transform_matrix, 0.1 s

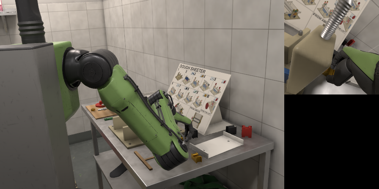R 422 -397 17, 0 0 -100, 42 -91 0, 18, tips 15 31 124, 21 64 125, 4 65 125, -12 59 121. Base. Camera -626 -407 533, 95 16 -28, 14 -99 -6
matrix: 0.908 0.419 0.002 0.422 0.419 -0.908 0.000 -0.397 0.002 0.001 -1.000 0.017; gripper: 0.018; thumb: 0.015 0.031 0.124; index: 0.021 0.064 0.125; middle: 0.004 0.065 0.125; ring: -0.012 0.059 0.121
base: 0.000 0.000 0.000

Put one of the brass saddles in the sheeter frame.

matrix: 0.907 0.420 0.003 0.423 0.420 -0.907 0.002 -0.397 0.004 0.000 -1.000 0.019; gripper: 0.004; thumb: 0.017 0.048 0.119; index: 0.021 0.052 0.121; middle: 0.004 0.059 0.123
